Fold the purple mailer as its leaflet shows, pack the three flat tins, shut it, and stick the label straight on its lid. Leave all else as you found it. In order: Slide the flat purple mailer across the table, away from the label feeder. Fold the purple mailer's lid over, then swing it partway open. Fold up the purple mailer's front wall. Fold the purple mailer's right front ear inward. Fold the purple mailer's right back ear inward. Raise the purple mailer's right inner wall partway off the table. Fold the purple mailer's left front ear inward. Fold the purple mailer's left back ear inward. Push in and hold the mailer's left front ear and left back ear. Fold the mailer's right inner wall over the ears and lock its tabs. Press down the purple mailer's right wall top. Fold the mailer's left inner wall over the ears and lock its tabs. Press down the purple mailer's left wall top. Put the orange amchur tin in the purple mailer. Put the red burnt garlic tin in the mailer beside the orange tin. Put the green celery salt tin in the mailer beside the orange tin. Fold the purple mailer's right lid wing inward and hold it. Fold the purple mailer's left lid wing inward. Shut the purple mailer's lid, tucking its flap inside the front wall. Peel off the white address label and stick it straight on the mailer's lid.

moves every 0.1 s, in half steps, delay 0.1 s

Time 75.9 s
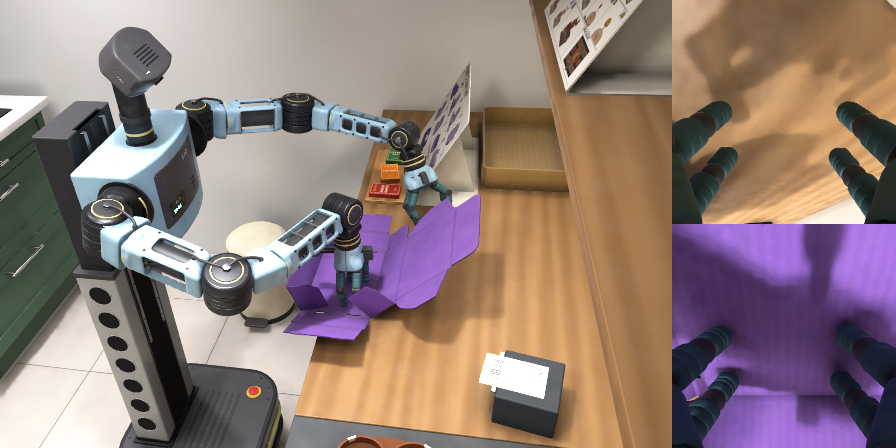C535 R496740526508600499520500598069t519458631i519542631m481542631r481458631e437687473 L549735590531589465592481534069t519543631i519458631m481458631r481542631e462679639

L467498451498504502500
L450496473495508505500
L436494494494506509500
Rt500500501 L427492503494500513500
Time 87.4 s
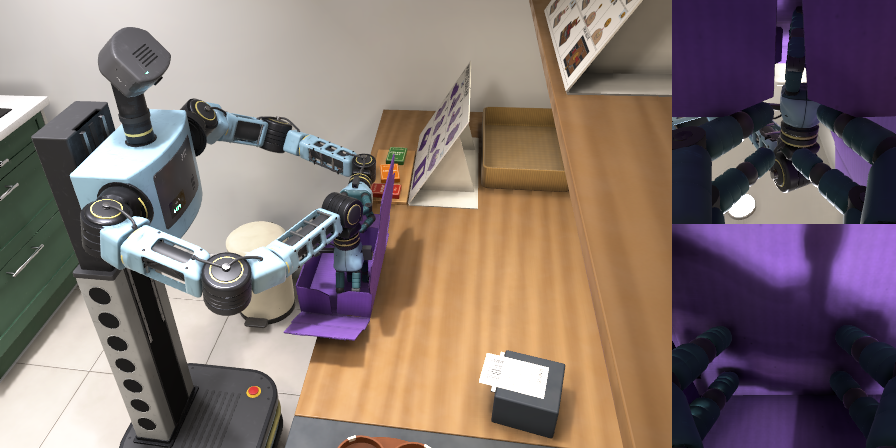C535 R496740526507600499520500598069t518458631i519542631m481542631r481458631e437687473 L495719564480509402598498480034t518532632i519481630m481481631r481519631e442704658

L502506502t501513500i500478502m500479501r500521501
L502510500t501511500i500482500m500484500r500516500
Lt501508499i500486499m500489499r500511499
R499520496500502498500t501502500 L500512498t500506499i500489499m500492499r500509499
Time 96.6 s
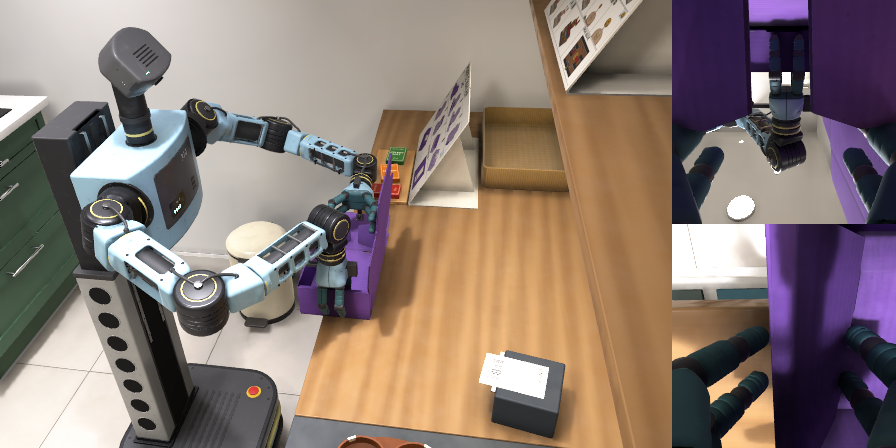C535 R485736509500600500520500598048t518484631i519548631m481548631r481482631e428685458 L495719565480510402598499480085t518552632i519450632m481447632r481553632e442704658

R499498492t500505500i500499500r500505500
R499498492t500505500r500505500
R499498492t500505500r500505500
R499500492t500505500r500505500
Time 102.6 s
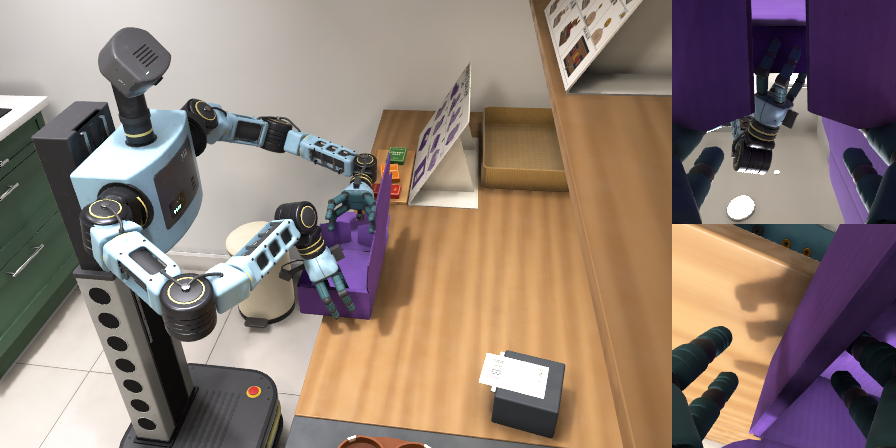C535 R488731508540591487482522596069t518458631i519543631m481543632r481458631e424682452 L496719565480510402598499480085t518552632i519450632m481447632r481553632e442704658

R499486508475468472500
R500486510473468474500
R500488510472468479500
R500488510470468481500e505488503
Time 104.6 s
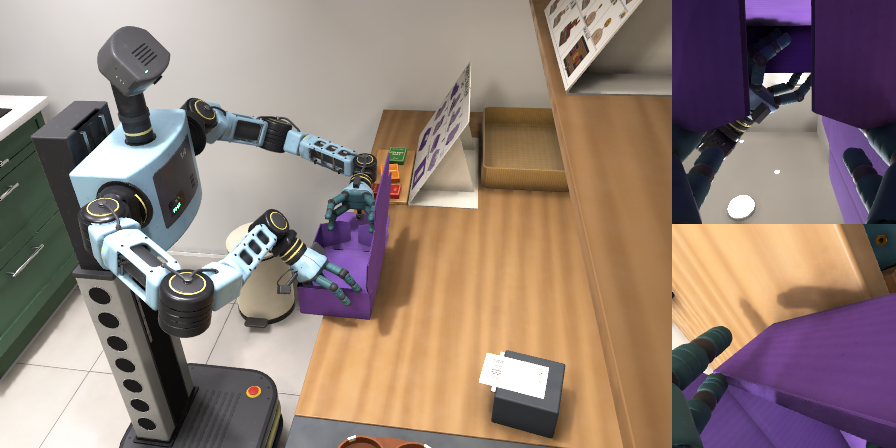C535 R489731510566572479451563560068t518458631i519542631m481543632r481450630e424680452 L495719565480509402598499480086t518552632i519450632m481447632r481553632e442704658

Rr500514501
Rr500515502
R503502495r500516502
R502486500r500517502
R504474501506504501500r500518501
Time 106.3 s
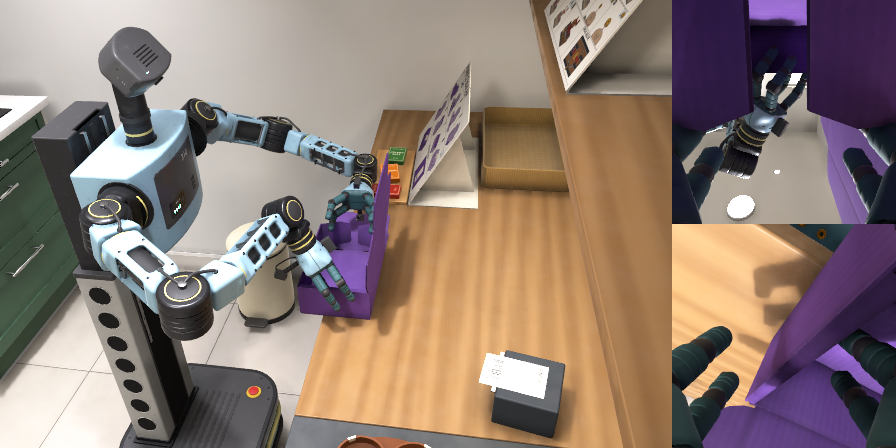C535 R487728509541590487482522596069t518458631i519542631m481543632r481458631e424680451 L496719565480510402598499480087t519552632i519449632m481447632r481553632e442704658

R496506499522532529500 L496438503
R494504501520534529500 L499428518t500502500i500498500m500499500r500502500
R494504499518534531500 L504432544
R496504501515528526500 L507446552
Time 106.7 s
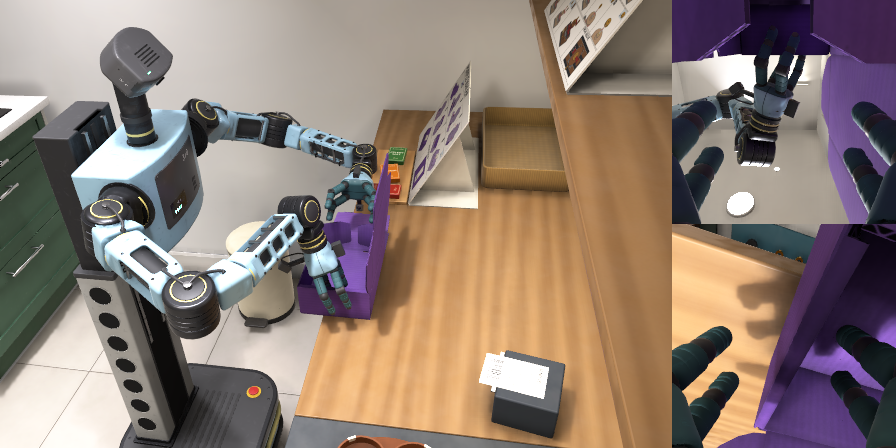C535 R486729509525596491496511599069t518458631i519542631m481543632r481458631e426681454 L496709567481509402598499480091t519554632i519446631m481446632r481554632e441700661

R498502500509518517500 L505468540
R498502500
hold
hold
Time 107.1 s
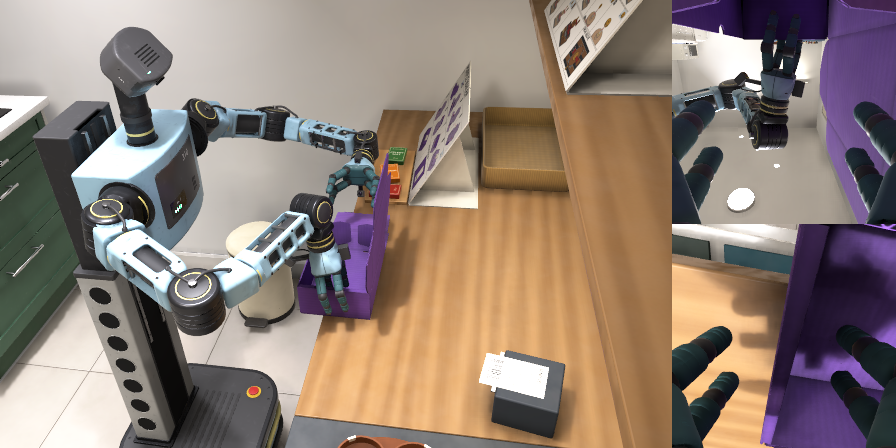C535 R486729509517598493503507600069t518458631i519542631m481543632r481458631e427681455 L497705572480509402598499480092t519554632i519446632m481446632r481554632e440698663

R494500499506510509500 L496490513
R492500499510520519500 L498484523
R492502499515528526500 L498484525t500500499
R494502499515528526500
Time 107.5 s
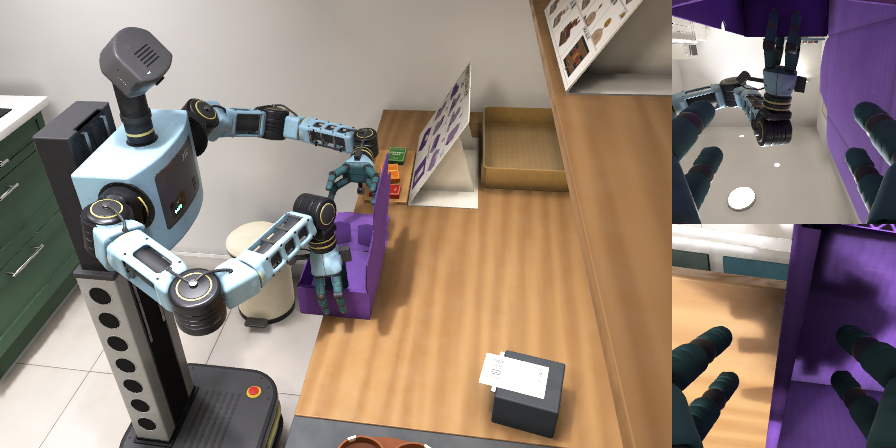C535 R485729509509599496511503599069t518458631i519542631m481543632r481458631e428682456 L497703575480509402598499480092t519554632i519446632m481446632r481554632e440697665

R496504499512522520500
R498502498506512511500
L496498499
hold
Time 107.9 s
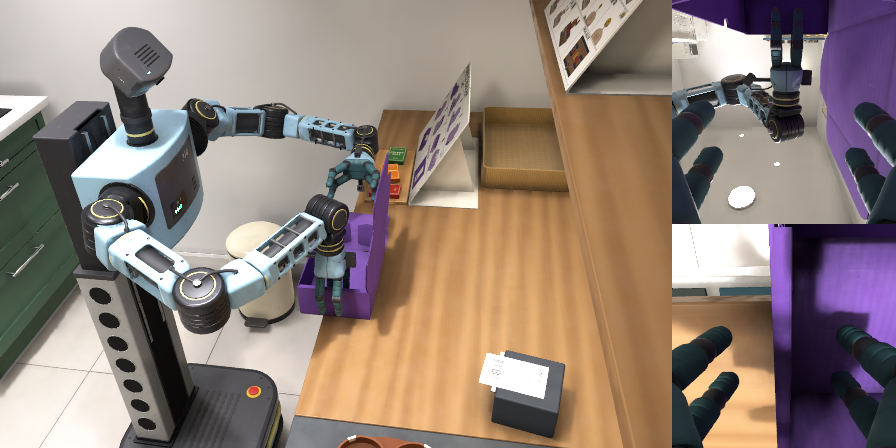C535 R485730509500600500520500598069t518458631i519542631m481543632r481458631e429683457 L497703576480509402598499480092t519554631i519446632m481446632r481554632e439697665

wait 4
R496500499 L496498499
R495500497
L496498501
hold
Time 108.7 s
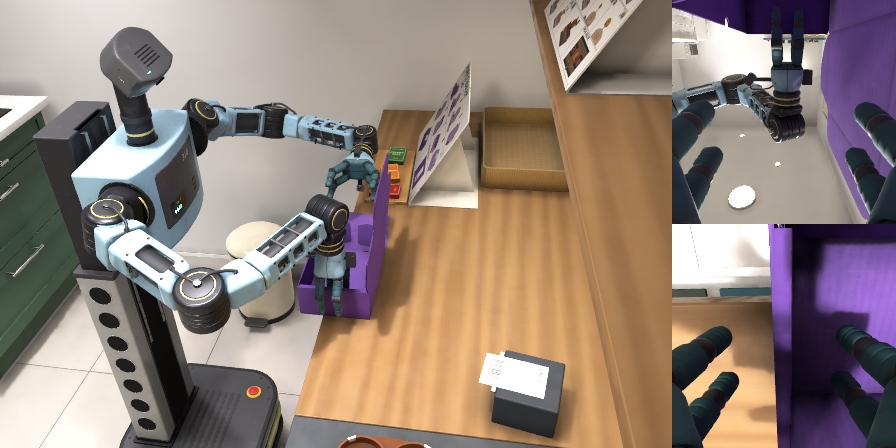C535 R485730509500600500520500598069t518458631i519542631m481543632r481458631e428683457 L497703576480509402598499480092t519554631i519446632m481446632r481554632e439697665

hold
hold
Rt500505500i500495500m500496500r500505500 L496498503507496507500t500493500i500505499m500504499r500496499
L497498507514494512500t500488500i500511499m500511499r500489499
R497498496t500505500i500495500 L496496513522492518500t500493501i500511500
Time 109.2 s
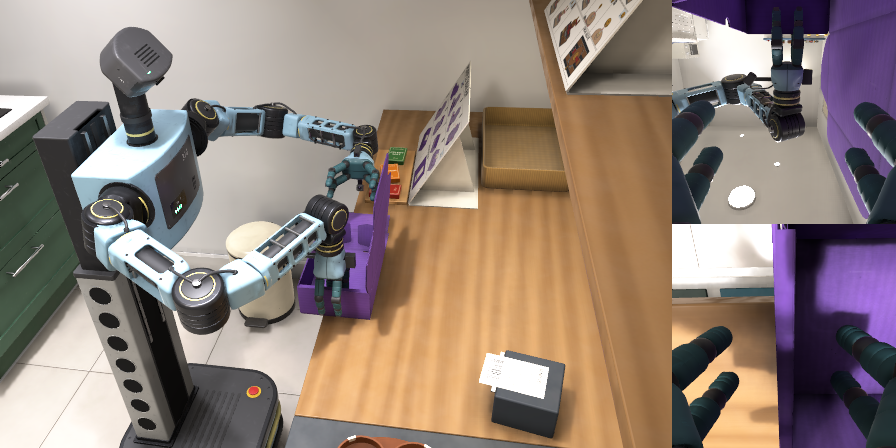C535 R485730509500600500520500598065t518460631i519541631m481542632r481460631e428683457 L497703576481510402598501481087t519551631i519448631m481448631r481553631e439696666

Rt500505500i500495500m500496500r500505500 L497496515524490520500t500494500i500505500m500505500r500495500
Rt500505500i500495500m500496500r500505500 L497496515524490520500t500499500
Rt500505500i500495500m500495500r500505500 L496496513524490520500t500493500i500508500m500508501r500492501
Rt500505500i500495500m500496500r500505500 L496496513524490520500t500499500i500501500m500502500r500498500
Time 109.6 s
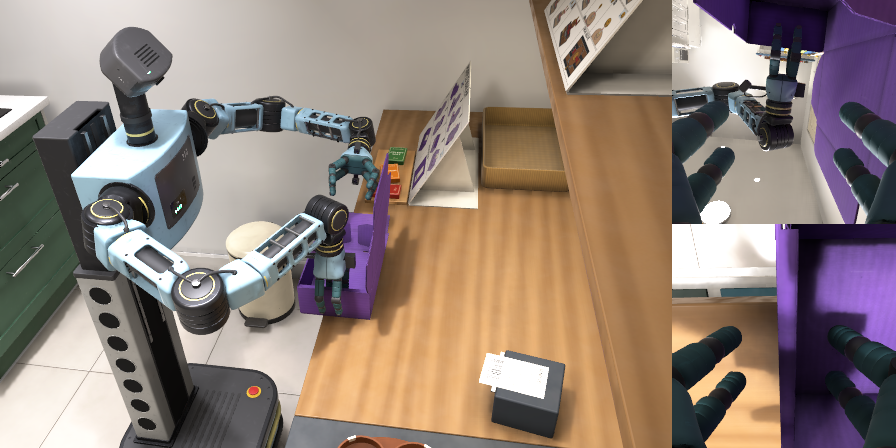C535 R484730509500600500520500598053t518466631i519535631m481537632r481465631e428683457 L496703578484520403598513487072t519544631i519455631m481455631r481546631e437691669

Rt500505500i500495500m500495500r500505500 L496496513524488522500t500493500i500510500m500511500r500489500
Rt500505500i500495500m500495500r500505500 L497496515524488522500t500501500i500499500m500499500r500501500
Rt500505500i500495500m500495500r500505500 L497498515524490522500r500501500
Rt500505500i500495500m500495500r500506500 L499496514524490520500
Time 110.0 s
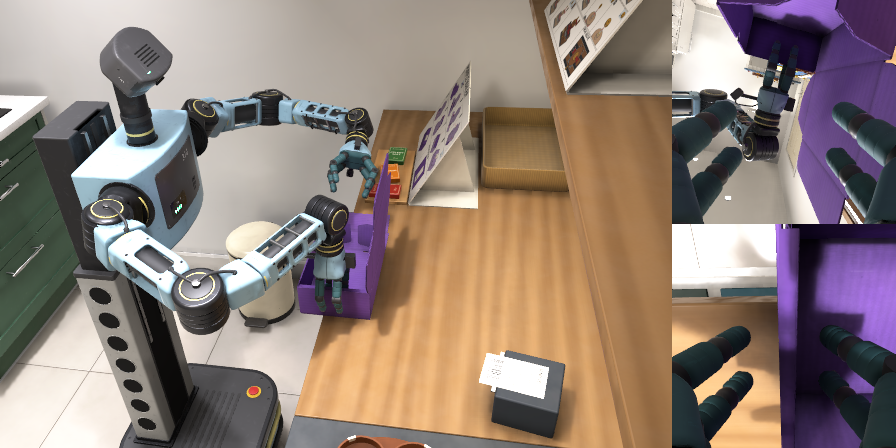C535 R485730509500600500520500598043t518472631i519530631m481532632r481470631e428683457 L496703581487532406596527496062t519540631i519461631m481461631r481539631e437687671

Rt500505500i500495500m500494500r500506500 L498496513524490520500
Rt500505500i500495500m500494500r500506500 L498498513524488520500
Rt500505500i500495500m500494500r500506500 L498498513526488520500
Rt500505500i500495500m500494500r500506500 L496500513526488520500
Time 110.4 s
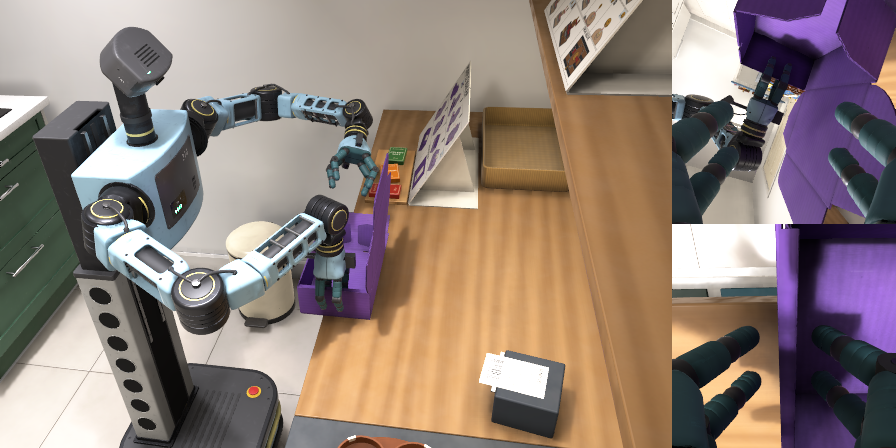C535 R485730509500600500520500598031t518478631i519525631m481526632r481477631e428683457 L497703583489543410593537506067t519542631i519458631m481458631r481542631e437684672

Rt500505500i500495500m500494500r500506500 L498500513524488520500
Rt500505500i500495500m500494500r500506500 L498502513524486520500
Rt500505500i500495500m500494500r500506500 L500502510524486520500
Rt500505500i500495500m500494500r500506500 L500504510524484520500
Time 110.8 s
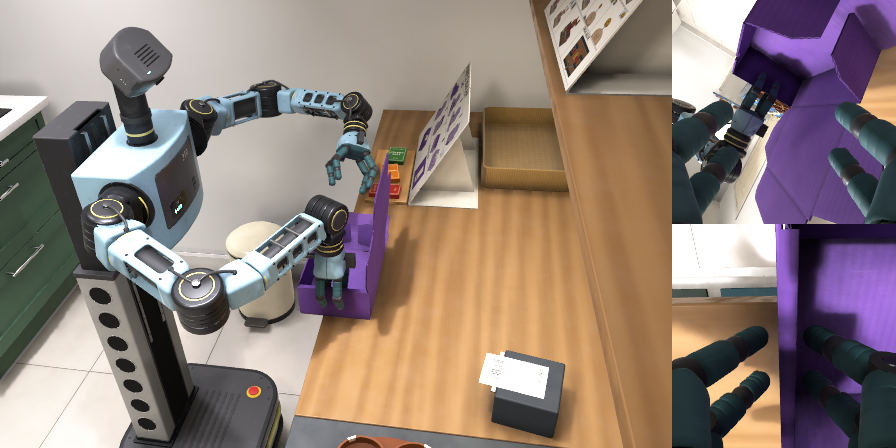C535 R485730509500600500520500598020t518484631i519519631m481520632r481483631e428683457 L497703586489553416587546518067t519542631i519458631m481458631r481542631e437682672

Rt500505500i500495500m500494500r500506500 L500504510524484518500
Rt500505500i500495500m500493500r500506500 L500506510524484518500
Rt500505500i500495500m500494500r500506500 L500508510524482518500
Rt500505500i500495500m500496499r500506500 L500508510523482516500
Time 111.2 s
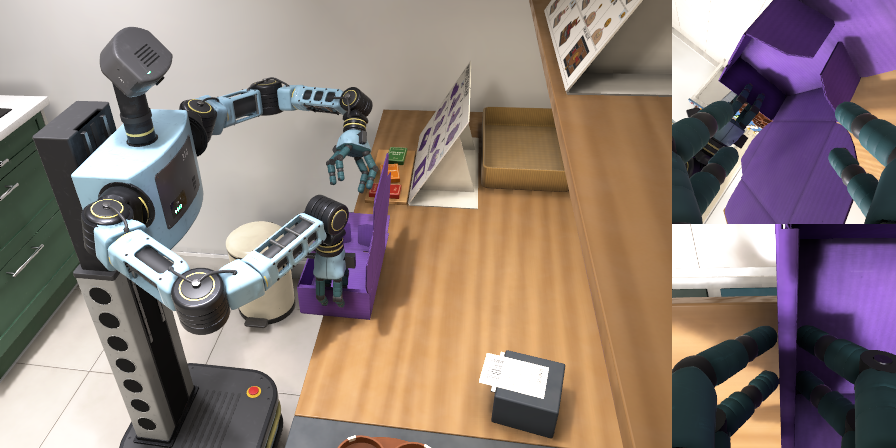C535 R485730509500600500520500598009t518489631i519514631m481514632r481489632e428683457 L497704588490563423579552532067t519542631i519458631m481458631r481542631e438680671

Rt500504498i500494498m500492497r500507497 L500510510523482516500
Rt500512494i500481491m500478489r500520489 L501510508523480516500
Rt500520488i500469481m500467480r500531479 L501512508523480516500
Rt500522487i500466478m500464476r500533476 L503512508523478514500
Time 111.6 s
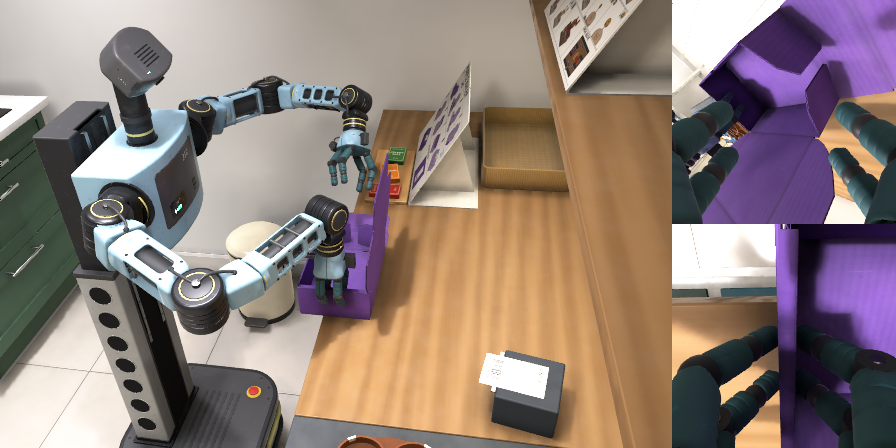C535 R485730509500600500520500598005t518492631i519512631m481512632r481492631e428683457 L498706590492571430570554547067t519542631i519458631m481458631r481542631e440679671

L501514508523480514500
L501516508523478512500
Rt500520488r500532477 L503516508523478512500
L503518508523476512500
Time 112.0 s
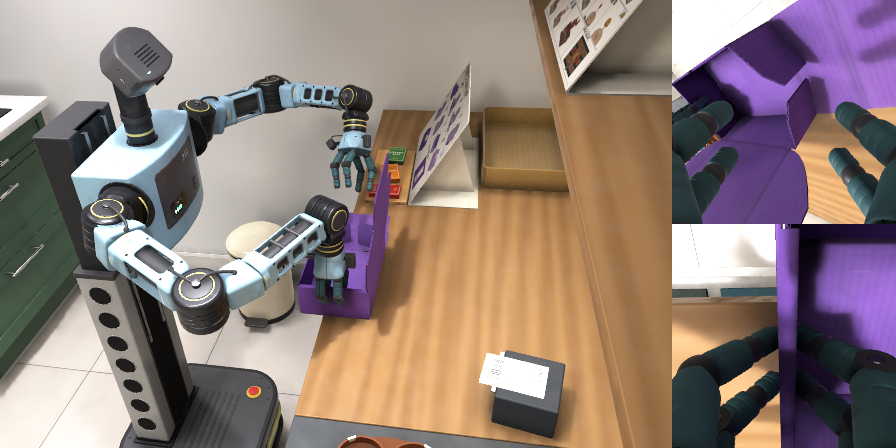C535 R485730509500600500520500598003t518492630i519512631m481512631r481492631e428683457 L498709591494579439559552562067t519542631i519458631m481458631r481542631e441678670

L505518507521476512500
L503518508521476512500
L503520506523478512500
L503518506523478512500
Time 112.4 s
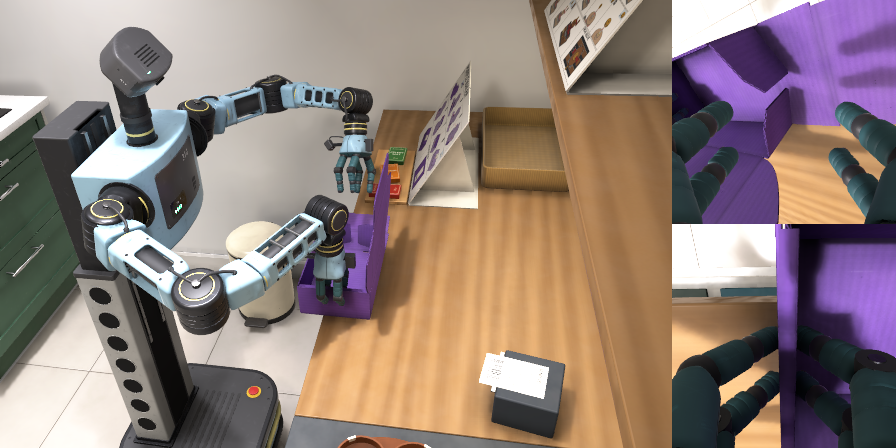C535 R485730509500600500520500598003t518492630i519512631m481512631r481492631e428683457 L499713593495585448546548574067t519542631i519458631m481458631r481542631e443678668

L505520505522476510500
L503522506522476510500
L503526506522476510500
L503528506522478510500
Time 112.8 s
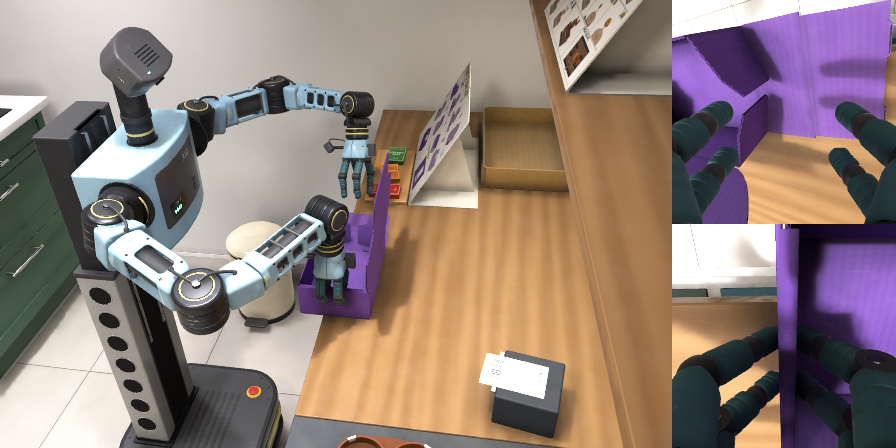C535 R485730509500600500520500598003t518492630i519512631m481512631r481492631e428683457 L500716594496591458533541585067t519542631i519458631m481458631r481542631e445677666

L505534503522478510500
L501552496522482508500
L498570490519486505500
R498502498 L496574487514492501500
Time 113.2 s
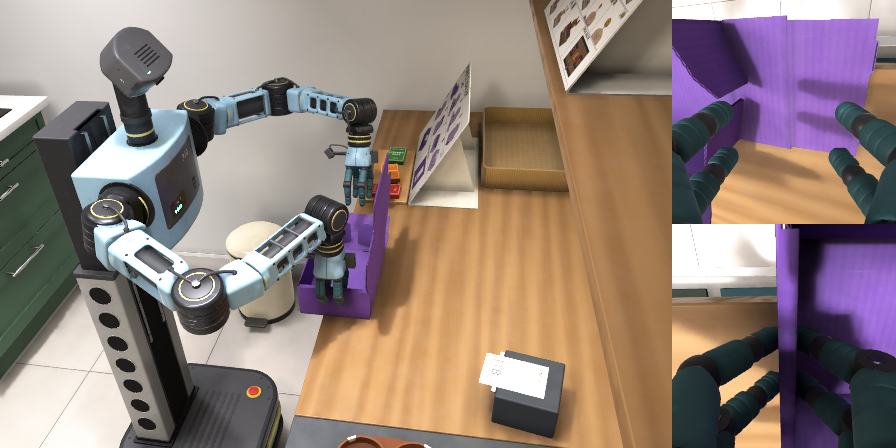C535 R485730509500600500520500598003t518492630i519512631m481512631r481492631e428683457 L501723594494595469521531593067t519542631i519458631m481458631r481542631e448679663

R498506498 L496564487510496500500
R498508500 L496542491506500499500
R498508500
hold
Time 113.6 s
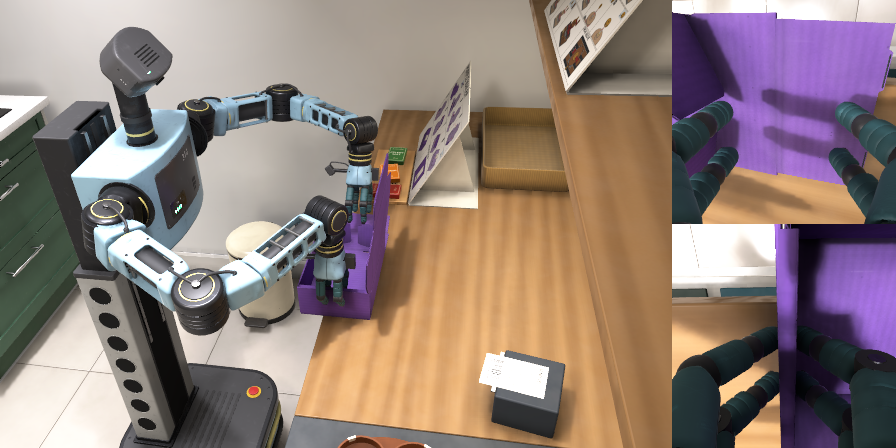C535 R485730509500600500520500598003t518492630i519511631m481511631r481492631e428683457 L501733593495597475518526595067t519542631i519458631m481458631r481542631e449681661

hold
hold
R498508498
hold
hold
L500498500
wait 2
L497498484
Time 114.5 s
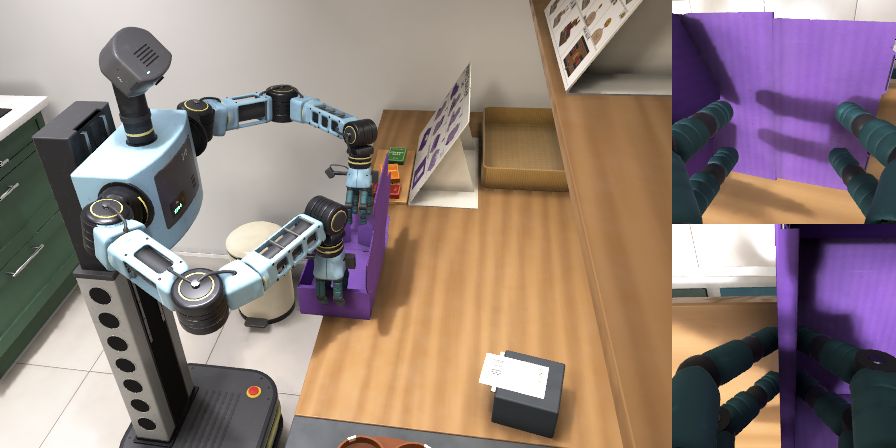C535 R485730509500600500520500598003t518492630i519511630m481511631r481492631e428683457 L501733593495597475519526595067t519542631i519458631m481458631r481542631e449681661

L492498469502500500500
L489498453504500499500e522496474
L488498445
L488498443504500499500
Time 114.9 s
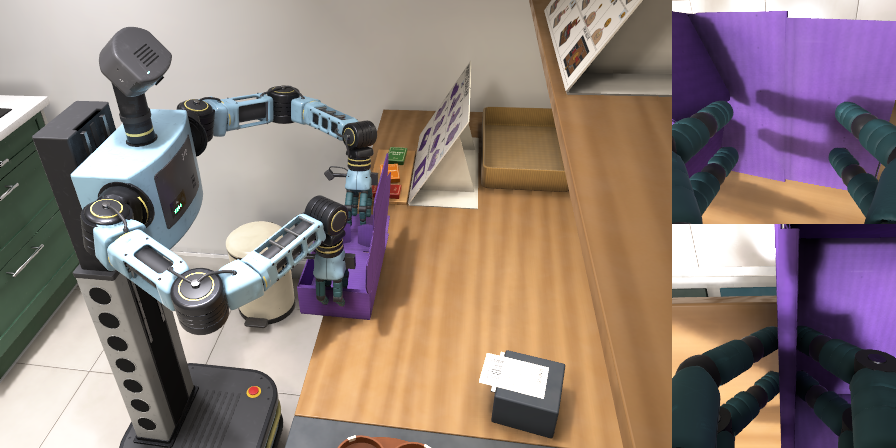C535 R485730509500600500520500598003t518492630i519511630m481511631r481492631e428683457 L500733588495597476519525595067t519542631i519458631m481458631r481542631e452681658

L487498441504500499500
L488498443
L488498443504500497500
L488498447
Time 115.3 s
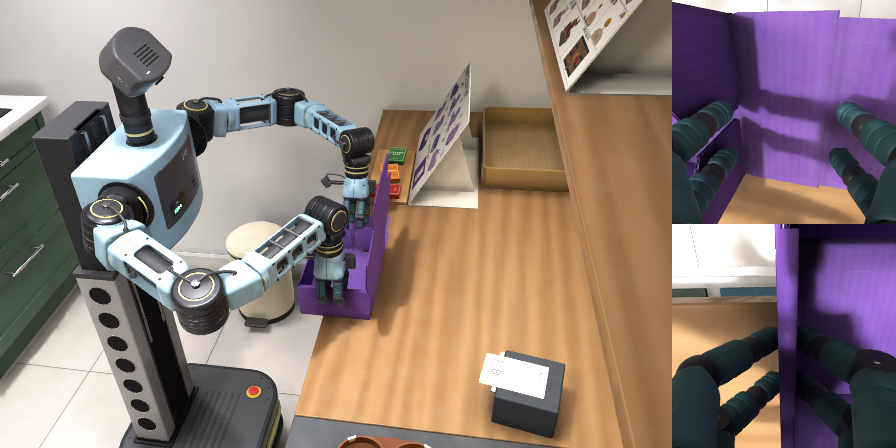C535 R485730509500600500520500598003t518492630i519511630m481511631r481492631e428683457 L498733579495597478519523596067t519542631i519458631m481458631r481542631e456681652

L490498459502500500500
L496496491498500500500
L505496528494500501500
Rt500519489i500467478 L511494561490500502500
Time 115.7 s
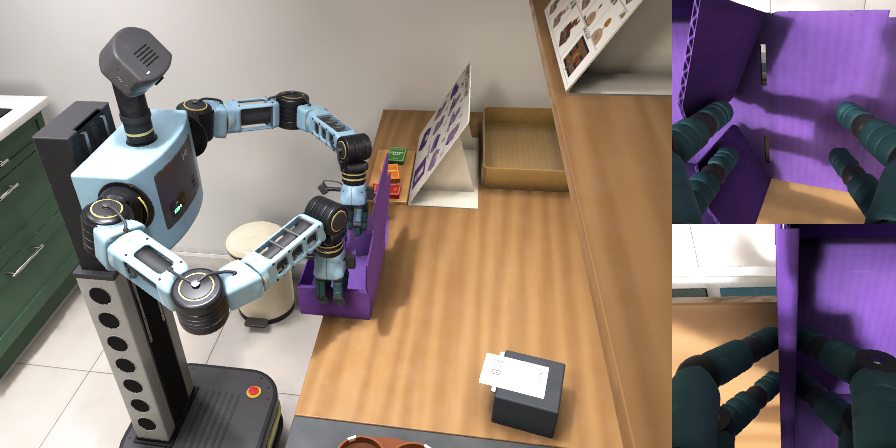C535 R485730509500600500520500598003t518492630i519511630m481511631r481493631e428683457 L497733574496598479519522596067t519542631i519458631m481458631r481542631e457681650

L515494581486500503500
L514494579486500503500
L512494565488500502500
L508496541
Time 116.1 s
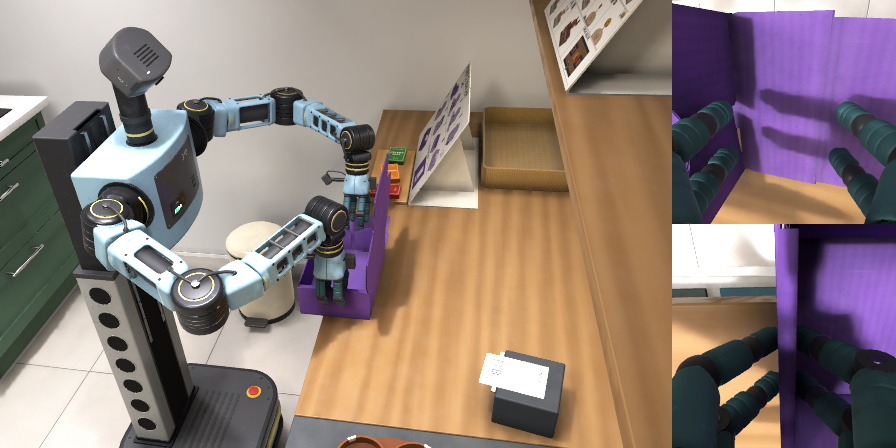C535 R485730509501600500520500598003t518492630i519511630m481511631r481492631e428683457 L500732587494595471519530594067t519542631i519458631m481458631r481542631e451681659

hold
hold
hold
hold
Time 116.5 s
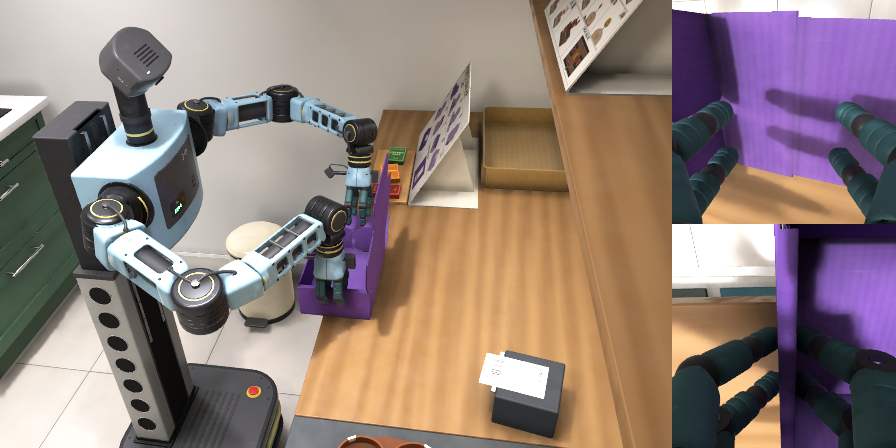C535 R485730509501600500520500598003t518492630i519511630m481511631r481492631e428683457 L501732589494595470519531593067t519542631i519458631m481458631r481542631e450681660

L489498518496498499500
L479496540491496496500
L467496573482494491500
L457496597477494488500
L450496615471492487500
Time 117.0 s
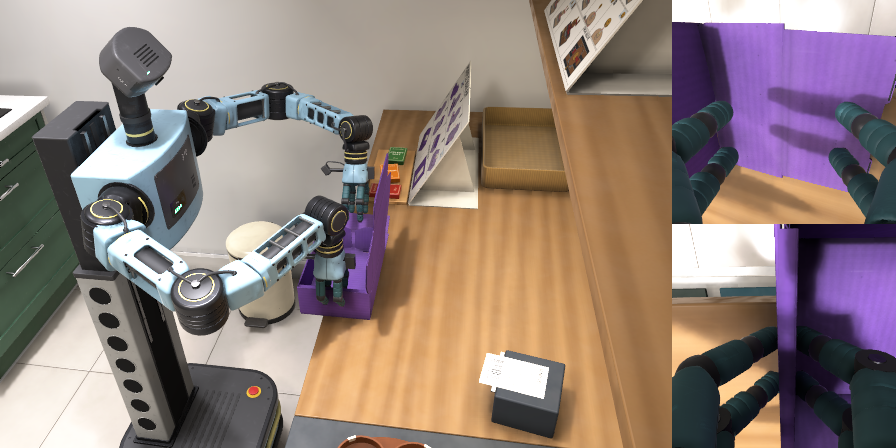C535 R485730509500600500520500598003t518492630i519511630m481511631r481492631e428683457 L497731596498593464517536592067t519542631i519458631m481458631r481542631e440680670

L447504624469492487500
L457524618464492492500
L469548607463494497500
L484570592462496501500
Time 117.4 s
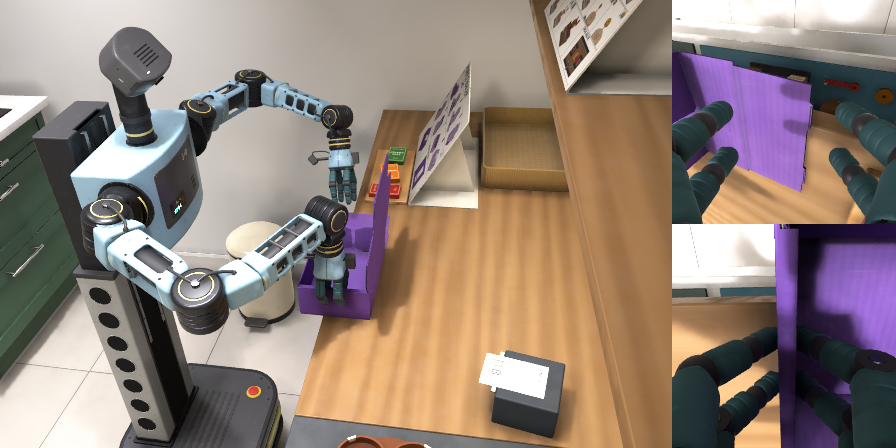C535 R485730509501600500520500598003t518492630i519511630m481511631r481492631e428683457 L490733615505585448517551585067t519542631i519458631m481458631r481542631e420674682

L493582574464498505500
R498508498 L497586551470500505500
L497586527478500504500
L496580503484500503500
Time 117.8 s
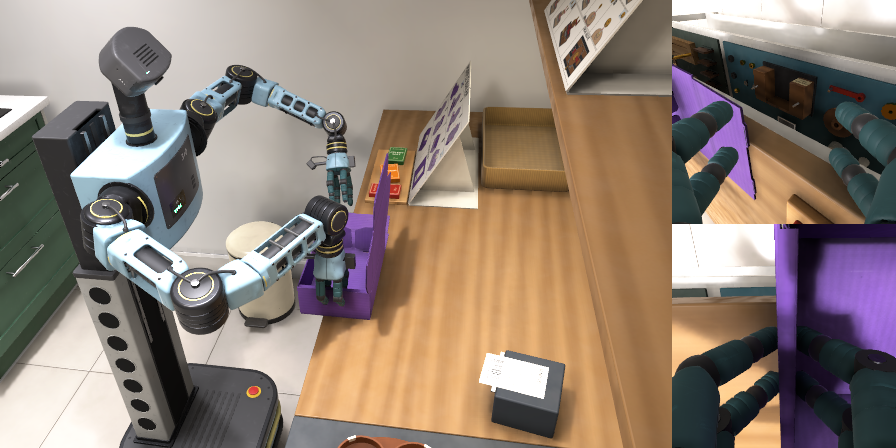C535 R485730509501600500520500598003t518492630i519511630m481511631r481492631e428683457 L489745627504573432514567573067t519542631i519458631m481458631r481542631e419676682

L494574489490498502500
L493558471494498501500
L490542459
L489524451
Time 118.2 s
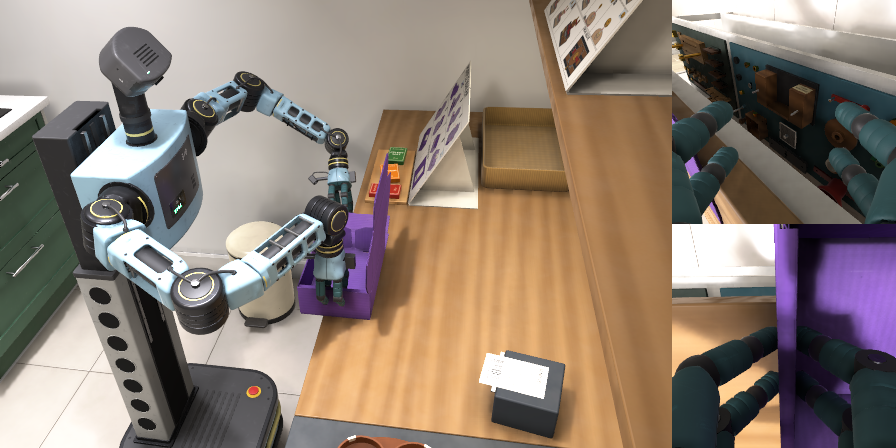C535 R485730509501600500520500598003t518492630i519511630m481511631r481492631e428683457 L488757625503569427513572568067t519542631i519458631m481458631r481542631e422681680

L489510453500500498500
L492502465
hold
L499500492500500500500
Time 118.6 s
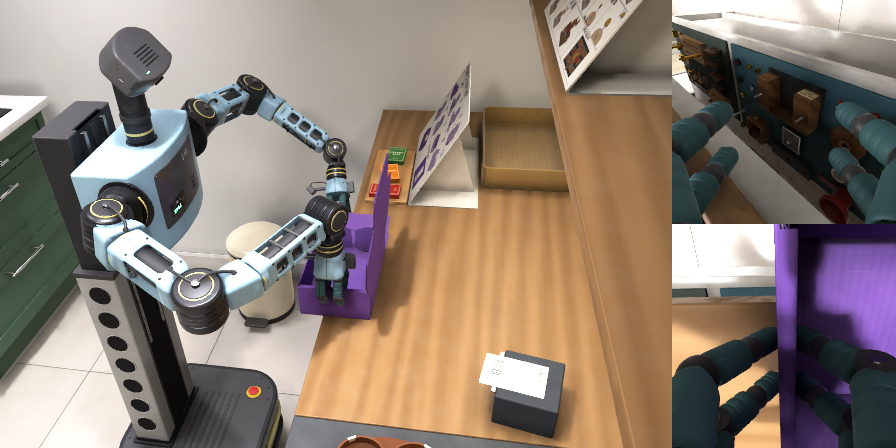C535 R485730509501600500520500598003t518492630i519511630m481511631r481492631e428683457 L487759618504568427514572568067t519542631i519458631m481458631r481542631e423682680

hold
hold
Rt500519490
L497488496
L499468494
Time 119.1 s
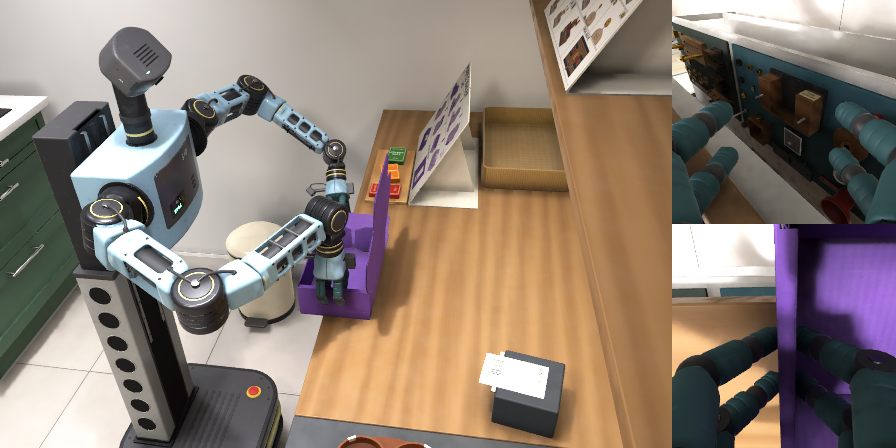C535 R485730509501600500520500598003t518492630i519511630m481511631r481492631e428683457 L487759617504568427513572568067t519542631i519458631m481458631r481542631e423682680

L498444490498500500500
L498426488
L501416484
L506412479
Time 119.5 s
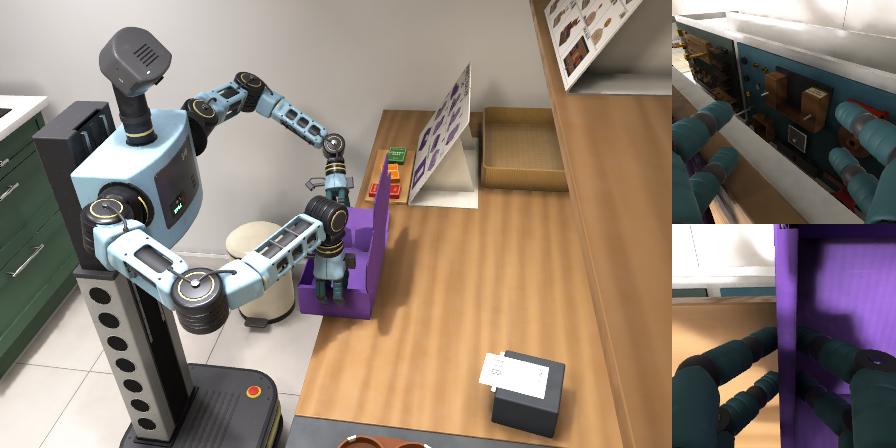C535 R485730509500600500520500598003t518492630i519511630m481511631r481492631e428683457 L487751616504568427513572568067t519542631i519458631m481458631r481542631e420678681

L517408470502502502500m500499499
L525406461505504503500
L533406449507506503500
Rm500467478r500534476 L537408436509506504500e555506478
